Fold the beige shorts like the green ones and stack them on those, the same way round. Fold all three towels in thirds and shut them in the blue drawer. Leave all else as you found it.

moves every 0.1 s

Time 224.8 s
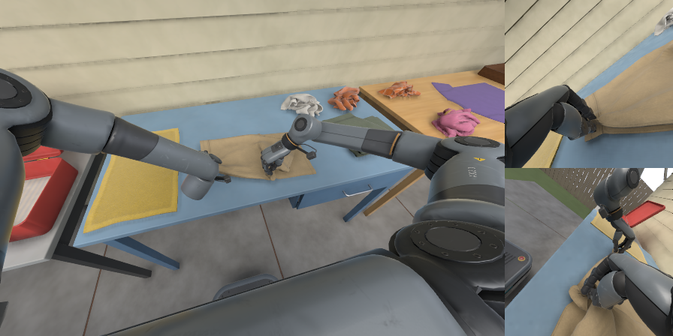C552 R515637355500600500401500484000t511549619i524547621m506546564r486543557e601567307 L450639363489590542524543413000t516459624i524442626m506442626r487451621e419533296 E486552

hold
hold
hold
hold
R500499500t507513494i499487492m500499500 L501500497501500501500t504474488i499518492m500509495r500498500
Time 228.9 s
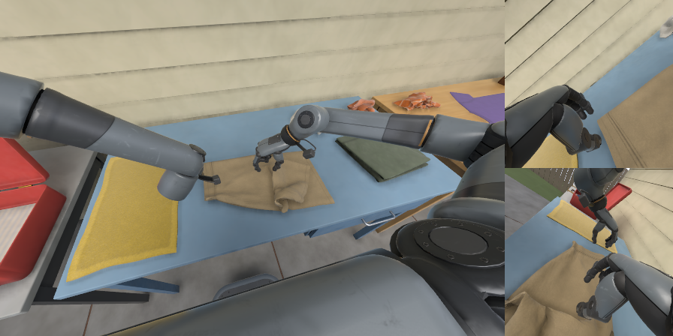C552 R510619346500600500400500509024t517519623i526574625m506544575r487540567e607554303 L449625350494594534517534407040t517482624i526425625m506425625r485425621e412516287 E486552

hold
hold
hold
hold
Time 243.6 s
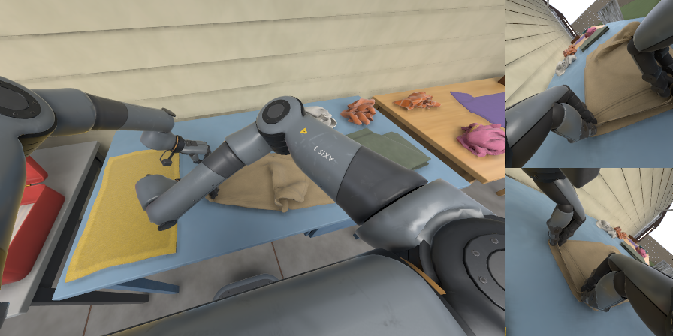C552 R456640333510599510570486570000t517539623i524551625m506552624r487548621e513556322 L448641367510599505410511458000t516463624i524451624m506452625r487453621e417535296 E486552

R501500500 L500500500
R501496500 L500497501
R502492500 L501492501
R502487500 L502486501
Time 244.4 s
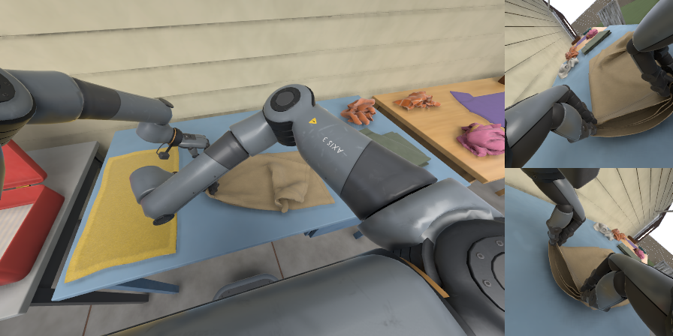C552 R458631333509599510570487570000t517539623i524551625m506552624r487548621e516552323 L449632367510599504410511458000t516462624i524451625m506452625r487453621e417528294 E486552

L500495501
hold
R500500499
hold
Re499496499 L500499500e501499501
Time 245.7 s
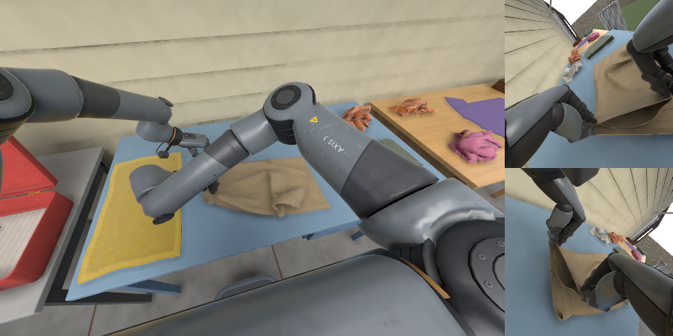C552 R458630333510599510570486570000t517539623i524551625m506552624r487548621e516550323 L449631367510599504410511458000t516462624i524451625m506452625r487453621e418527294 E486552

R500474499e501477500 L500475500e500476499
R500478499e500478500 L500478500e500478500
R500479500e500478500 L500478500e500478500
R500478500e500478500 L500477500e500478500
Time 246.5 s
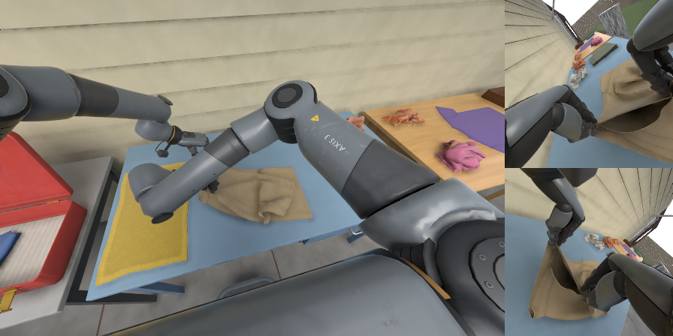C552 R458629333510599510570486570000t517539623i524551625m506552624r487548621e517550323 L449631367510599504410511458000t516462624i524451625m506452625r487453621e417527294 E486552

R500481500e499480500 L500480500e500480500
R500480500e500481500 L500480499e500480500
R500480499e500480500 L500480500e500480500
R500478499e500479500 L500478500e500479500
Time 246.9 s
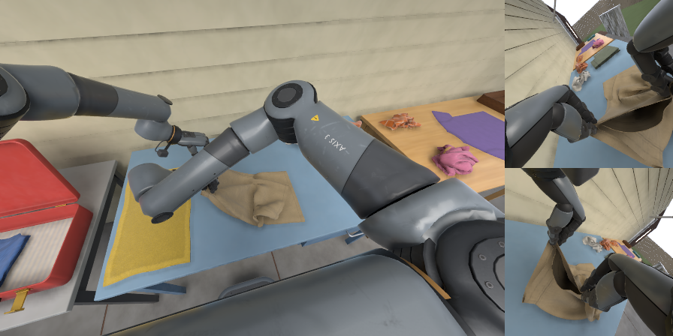C552 R458629333510599510570486570000t517539623i524551625m506552624r487548621e517550323 L449630367510599504410511458000t516462624i524451625m506452625r487453621e418526294 E486552

R500480499e500480500 L500479500e500480500
R500481500e500481500 L500480500e500480500
R500480500e500480500 L500480500e500480500
R500479500e500479500 L500479500e500479500
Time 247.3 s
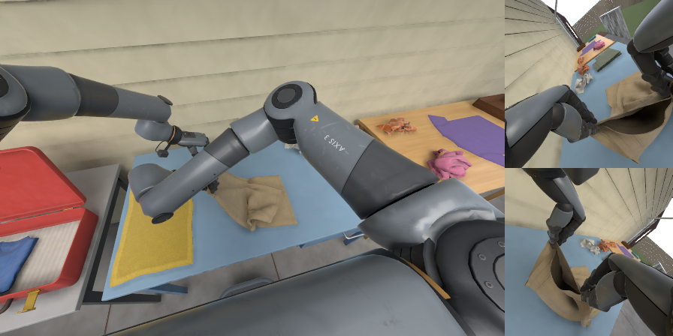C552 R458629333510599510570486570000t517539623i524551625m506552624r487548621e517550323 L449631367510599504410511458000t516462624i524451625m506452625r487453621e417527294 E486552

R500478499e500478500 L500479500e500479500
R500478499e500478500 L500478500e500478500
R500478499e500478500 L500477499e501478500
R500480499e500480500 L500479499e501480500
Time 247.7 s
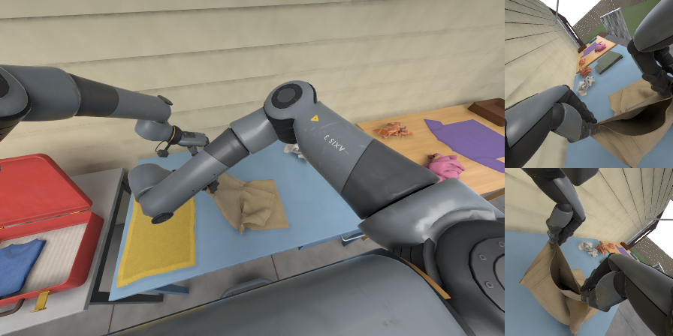C552 R458629333510599510570486570000t517539623i524551625m506552624r487548621e517550323 L449630367510599504410511457000t516462624i524451625m506452625r487453621e418526294 E486552

R500482500e500482500 L500482500e500482500
R500480500e500481500 L500480500e500481500
R500481500e500482500 L500481500e500481500
R500481499e500481500 L500481500e500481500
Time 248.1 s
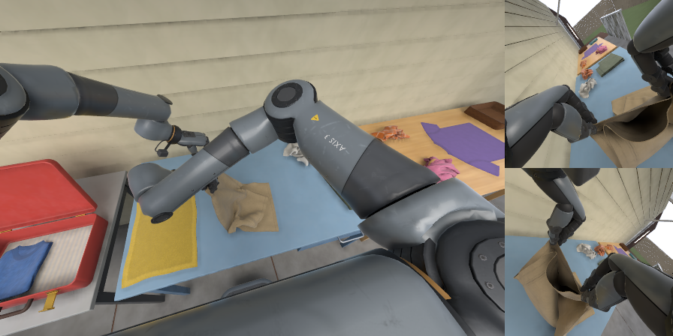C552 R458629333510599510570486570000t517539623i524551625m506552624r487548621e517550323 L449630367510599504410511458000t516462624i524451625m506452625r487453621e418526294 E486552

R500482499e499481500 L500482500e500482501
R501485499e499482499 L500485499e500484502
R501490499e499488500 L500490500e500489501
R500494500e500495500 L500494500
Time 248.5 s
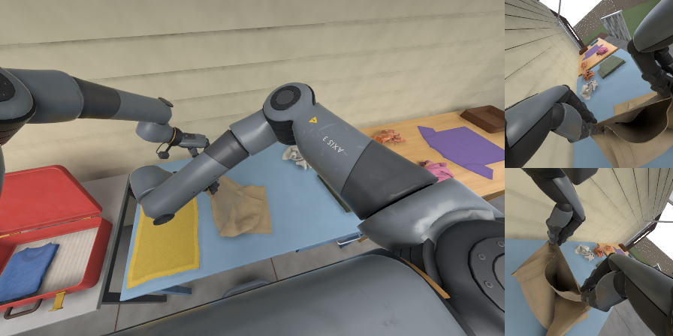C552 R458631333510599510570486570000t517539623i524551625m506552624r487548621e516551323 L449632367510599504410511458000t516462624i524451625m506452625r487453621e417528295 E486552

Re500497500
hold
hold
hold
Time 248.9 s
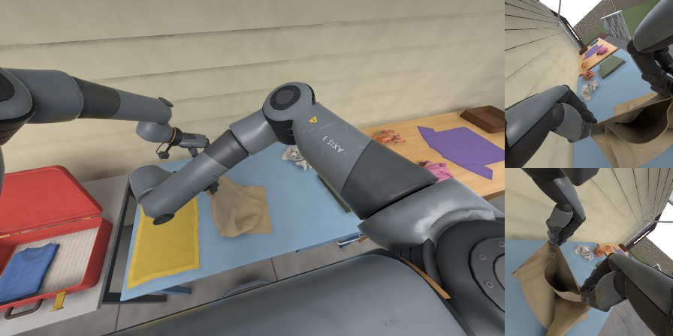C552 R458631333510599510570487570000t517539623i524551625m506552624r487548621e516550323 L449632367510599504410511458000t516462624i524451625m506452625r487453621e418528294 E486552

hold
hold
hold
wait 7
R500495500 L499499499t504472488i499514494m500506496r500497501
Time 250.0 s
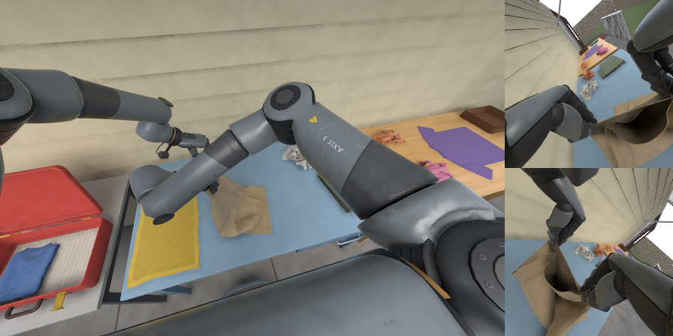C552 R458631333510599510570486570000t517539623i524551625m506552624r487548621e516550323 L449632367510599504410511458000t516462624i524451625m506452625r487453621e417528294 E486552

R500489501500499499500e499487499 L498498497t502492496i500497500m500491500r499489502e499499500
R501483502501497499500e498476498 L495496495500499501500t501518500i502473502m500475501r497471502e496493496
R502478501501495499500e499469497 L490494494500496501500t501530500i503467500m500463501r497470500e493490494
R502476501501494498500e499469496 L486491494500494500500t501533500i503470498m500472499r498479499
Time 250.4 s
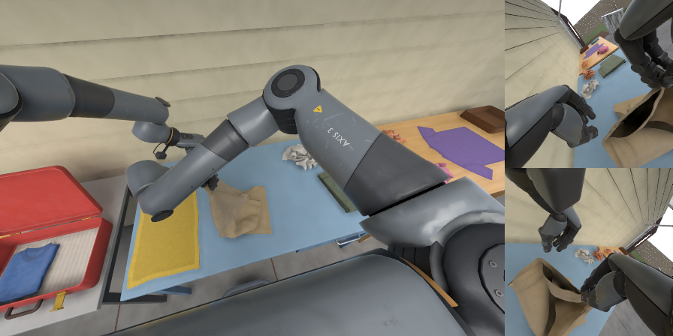C552 R458625333510599511567485573000t517539623i524551625m506552624r487548621e516542322 L446631366509600505411510455028t517474624i526430627m506429626r485428623e416525292 E486552

R503476502502494498500e503473497 L482491492500494500500t500518500i501485498r499492498
R504478502502494498500e506480499 L480491493500494500500r499493499
R505479503502494498500e505478497 L480492494500494500500m500499500
R505480503502494498500e504473494 L479494493500494500500
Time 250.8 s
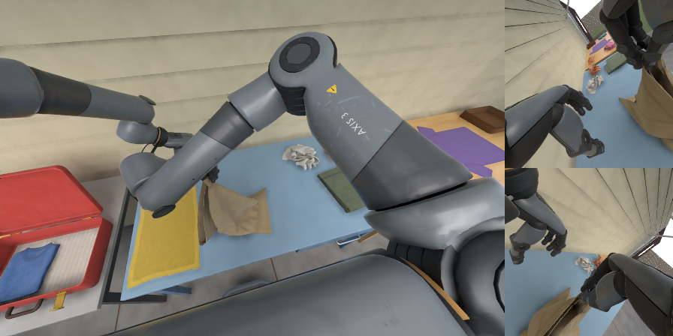C552 R460615335512598515559481578000t517539623i524551625m506552624r487548621e518531321 L438627363508599506416510447061t517492624i527415625m506415624r484417621e411521288 E486552

R505480502502494499500e505476495 L479496492500493499500
R505481501502494499500 L478498491501493499500
R505481501503494498500 L479500489502492499500
R506482501503494498500 L479500489502492498500
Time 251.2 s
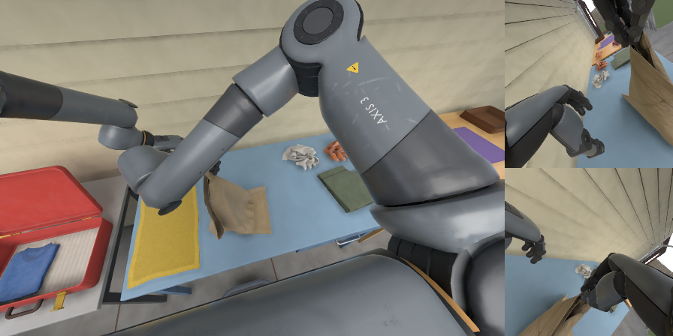C552 R462607336512597519552477583000t516539623i524550625m506552624r487548621e521523320 L429626359509599508422512438061t517492624i527415625m506414624r484415621e404518283 E486552

R506481502503493499500 L480500488502492498500
R506483501503494499500 L481501487502492498500
R506483501503494498500 L481501487502493498500
R506484501503494498500 L481501486502493498500
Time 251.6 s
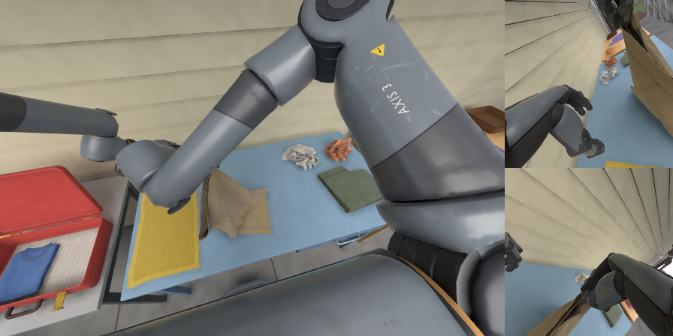C552 R465600337512596525543472586000t516539623i524550625m506551624r487548621e526518319 L420627354511599513431517430061t517492624i527415625m506414624r484415621e396518275 E486552

R505485501503494499500 L482502485502493498500
R506486501503494499500 L483503484502493498500
R506487501502494498500e509488496 L483503484501493498500
R506488501502495498500 L483504484501493498500
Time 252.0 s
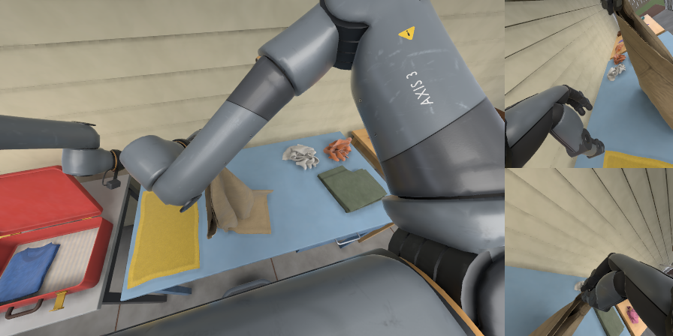C552 R467594338512595530534468588000t516539623i524550625m506551624r487548621e530513318 L412628347512598517439521423061t517492624i527415625m506414624r484415621e389519267 E486552

R506489501503495499500 L484504483502493498500
R506490501503494499500 L485505483502493499500
R505491501502495499500 L486506484502493499500
R505494500502496499500 L488505487501495499500
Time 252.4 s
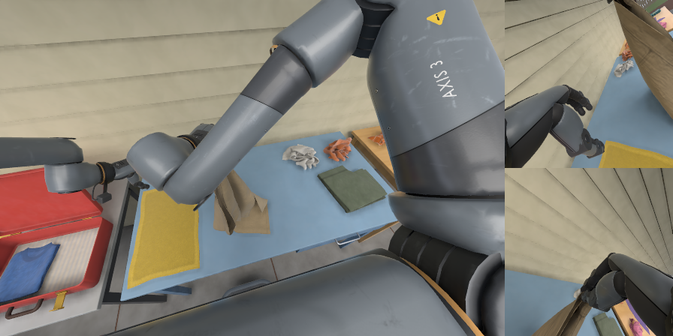C552 R469590338511593534526464590000t516539623i524550625m506551624r487548621e534509318 L406630340512597521448525418061t517492624i527415625m506414624r484415621e382522257 E486552

R504495500502497499500 L492503491501497499500
L497502495500498499500
hold
L500500500500500500500
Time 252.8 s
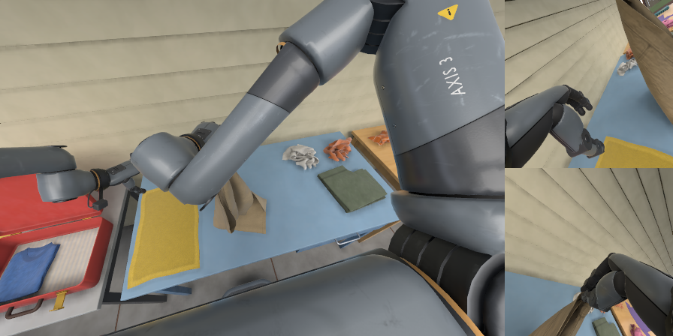C552 R470589338510593536524463590000t516539623i524550625m506551624r487548621e536508317 L403631338513597522452525416061t517492624i527415625m506414624r484415621e380523254 E486552

hold
R500499500
hold
hold
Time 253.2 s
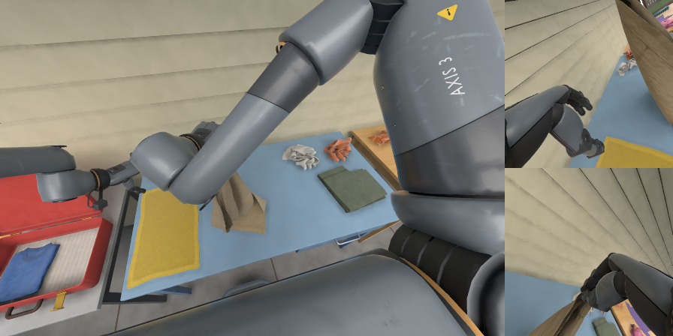C552 R470589339510593536524463590000t516539623i524550625m506551624r487548621e536509317 L403631338513597522451526416061t517492624i527415625m506414624r484415621e380523253 E486552

hold
hold
hold
hold
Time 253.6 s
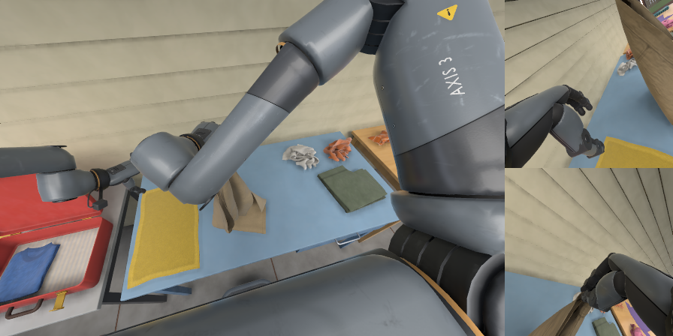C552 R470589339510593536524463590000t516539623i524550625m506551624r487548621e536509317 L403631338513597522451526416061t517492624i527415625m506414624r484415621e380523254 E486552

hold
hold
hold
hold
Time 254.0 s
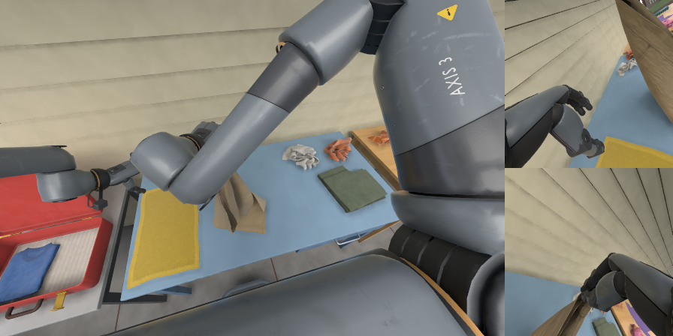C552 R470589339510593536524463590000t516539623i524550625m506551624r487548621e536509317 L403631338513597522451526416061t517492624i527415625m506414624r484415621e380523254 E486552

hold
hold
hold
hold
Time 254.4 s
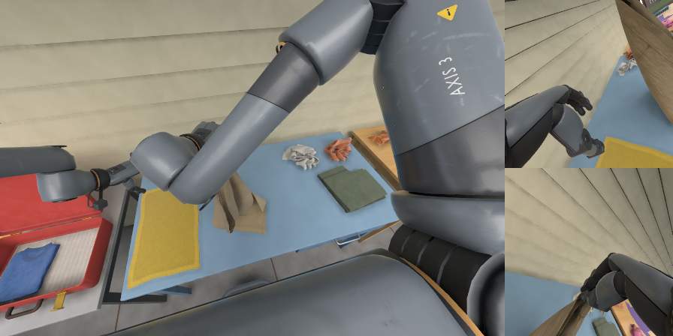C552 R470589339510593536524463590000t516539623i524550625m506551624r487548621e536509317 L403631338513597522451526416061t517492624i527415625m506414624r484415621e380523254 E486552

hold
hold
hold
hold
hold
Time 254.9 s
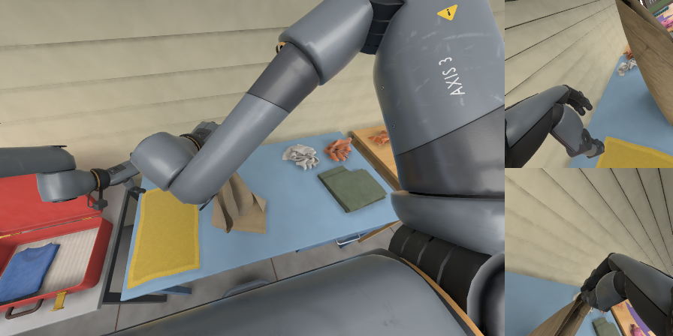C552 R470589339510593536524463590000t516539623i524550625m506551624r487548621e536509317 L403631338513597522451526416061t517492624i527415625m506414624r484415621e380523254 E486552

R502494500501498500500 L497499499499499498500
R503487500503497500500 L494497498498497495500
R504481500504496500500 L491495496496495492500
R506476501505495499500 L488494495495494489500
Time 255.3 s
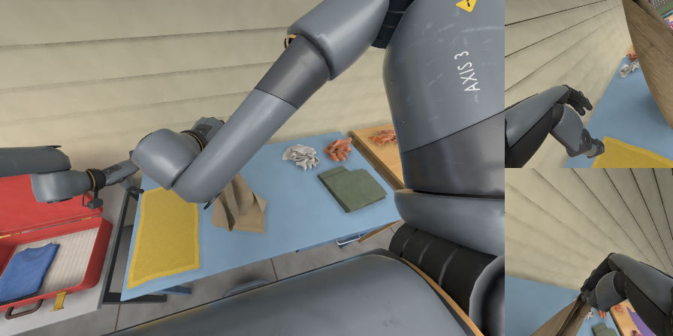C552 R471584339509591539520460589000t516539623i524550625m506551624r487548621e539506316 L401630337519596520457526414061t517492624i527415625m506414624r484415621e380523253 E486552

R507474502506495499500e515485490 L488494495494494488500
R507474502506495499500e516485489 L489495494494494488500
R507474502506494499500e518488491 L491495494494494488500
R507474502507494499500e519489491 L492495495494493488500e496504494
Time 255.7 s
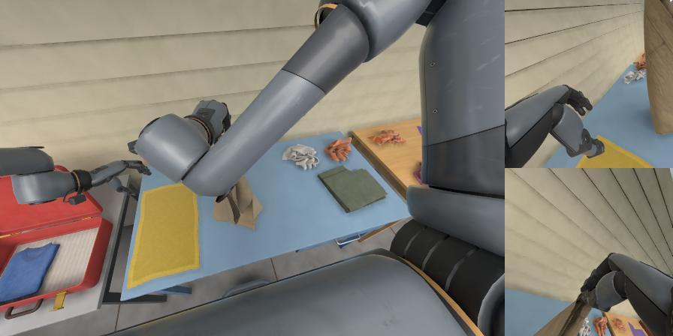C552 R474573340506587548512451587000t516539623i524550625m506551624r487548621e547500312 L397627334535593514470525408061t517492624i527415625m506414624r484415621e380522253 E486552

R508475502507494499500e520490491 L493495495494493488500e496505493
R509475502506494499500e522492491 L494494494494493488500e497504494
R509475502506494499500e523493491 L496494494494494488500e497503495
R507477501506494499500e522499496 L497495495494494488500
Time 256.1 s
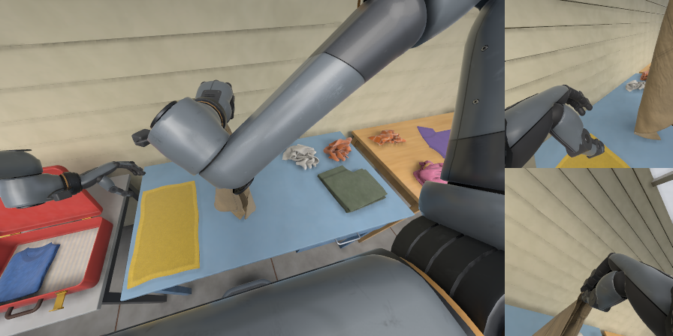C552 R478562342503582557504443582000t516539623i524550624m506551624r487548621e556497309 L395625332550586510483521404061t517492624i527415625m506414624r484415621e379524250 E486552

R498485497505492498500e519527519 L498496496496495491500
R496492497503493499500e518559540 L500498497498497494500
R506492505502499501500e522576543 L500499499499497495500
R512491509502501502500e518565528 L500499501499498496500
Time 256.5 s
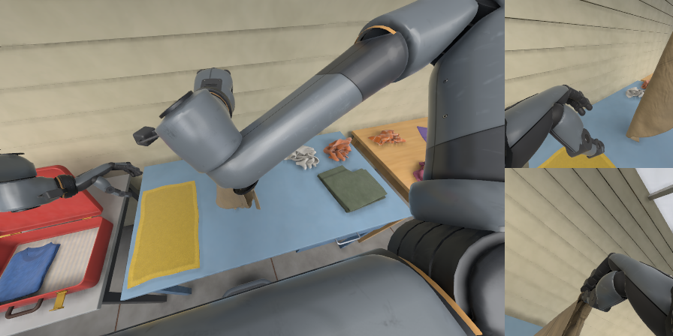C552 R478556342499579561497439579000t516539623i524549624m506551624r487548621e565517321 L395624330558581510492518402061t517492624i527415625m506414624r484415621e378525249 E486552

R509492505503500501500e511544515 L501499499499498496500
R505491500503498501500e506532508 L501498497499498496500
R504488498504496501500e508547509 L501497494499496493500e495506491
R506483499505493501500e509569508 L501495494499494490500e493509485
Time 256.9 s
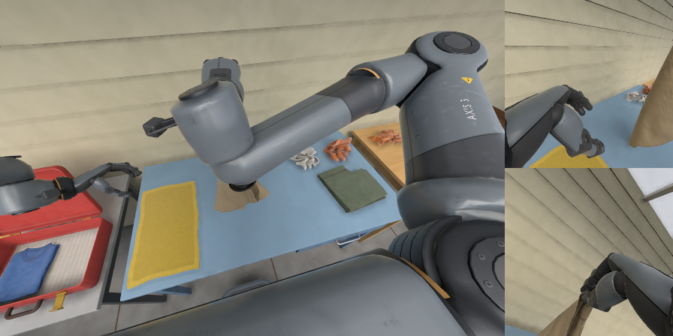C552 R481552343495577564495436577000t516539623i524549624m506551624r487548621e569536326 L395623330564576511497517401061t517492624i527415625m506414624r484415621e377526247 E486552

R509481502506491501500e506579503 L502496494498493488500e493510484
R512480505507491501500e501579495 L504496495498492487500e494510484
R512480506507491502500e493577489 L507496494498492486500e494510484
R512480504507491502500e484574483 L508495493498492486500e495509486
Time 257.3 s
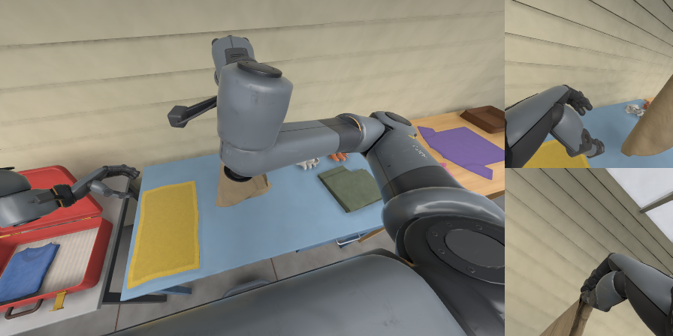C552 R485544345485571568486430570000t516539623i524549624m506551624r487548621e569570325 L397621327576563517511513402061t517492624i527415625m506414624r484415621e374530240 E486552

R512479502508491501500e474572477 L508495492498492486500e497507487
R511479502508491501500e461568471 L509496492498492486500e498508487
R511480503508491502500e448561465 L511496493498492486500e497508487
R512481504508491502500e434551459 L512496493498492486500e498507488
